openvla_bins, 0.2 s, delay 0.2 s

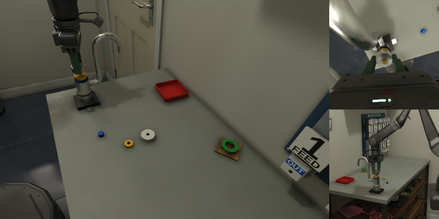R -285 -143 633, -7 75 66, 26 65 -72, 45. Base. Camera 481, 7 -75 -66

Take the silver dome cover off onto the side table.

129 117 117 129 129 127 97 128 128 128
